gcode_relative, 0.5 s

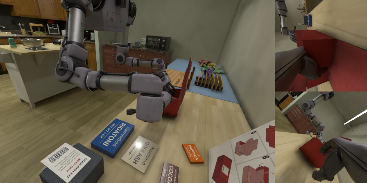R 445 -249 934, 19 51 -84, -17 86 48, 60, tips 15 9 124, 24 84 125, 5 84 125, -14 84 121, -36 85 110. L 464 121 850, 77 -8 -64, 11 99 2, 0, tips 15 -44 122, 21 -57 126, 5 -53 125, -11 -50 121, -29 -49 109. Base. Camera 504 -727 1241, -30 85 -44, 93 37 7

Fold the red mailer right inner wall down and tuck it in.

T1 G91 G1 X-1.1 Y101.7 Z-6.0 A0.0 B0.0 C0.0 S59.0
T1 M100 (thumb) 0.0 1.3 0.0
T1 M100 (index) 0.1 -1.1 0.0
T1 M100 (ring) -0.1 -1.1 0.0
T2 G91 G1 X0.0 Y0.0 Z0.0 A0.0 B0.0 C0.0 S0.2
